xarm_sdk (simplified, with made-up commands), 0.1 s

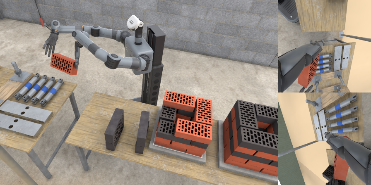R 749 -207 535, 8 100 5, 47 1 -88, 28, tips 58 103 74, 33 143 96, 6 153 101, -23 157 76. L 645 -16 517, 96 3 -28, 28 -11 95, 28, tips 58 -103 74, 33 -143 96, 6 -153 101, -22 -145 96. Base. Camera 619 1333 1455, -29 -63 -72, -93 37 5
right.set_servo_cartesian([748.8, -206.8, 535.2, -86.7, -27.8, -6.1])
right.set_gripper_position(252)
right.move_thumb(58.1, 103.0, 73.6)
right.move_index(33.3, 142.7, 96.3)
right.move_middle(5.6, 153.1, 101.2)
right.move_ring(-23.5, 156.9, 76.4)
left.set_servo_cartesian([645.2, -15.9, 516.9, 106.5, -6.3, 90.0])
left.set_gripper_position(249)
left.move_thumb(58.0, -103.0, 73.9)
left.move_index(33.3, -142.5, 96.3)
left.move_middle(5.6, -152.7, 101.3)
left.move_ring(-22.0, -145.2, 95.8)
base.move(0.0, 0.0, 0.0)

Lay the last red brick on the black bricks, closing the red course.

right.set_servo_cartesian([739.1, -187.1, 549.4, -80.9, -23.2, -8.4])
right.set_gripper_position(257)
right.move_thumb(58.2, 102.9, 73.6)
right.move_index(33.1, 143.0, 96.1)
right.move_middle(5.6, 153.4, 100.6)
right.move_ring(-18.5, 115.9, 118.4)
left.set_servo_cartesian([649.3, -23.0, 528.9, 102.7, -0.1, 93.7])
left.set_gripper_position(251)
left.move_thumb(58.0, -102.9, 74.0)
left.move_index(33.3, -141.8, 97.1)
left.move_middle(5.6, -153.1, 101.8)
left.move_ring(-19.1, -115.1, 118.6)
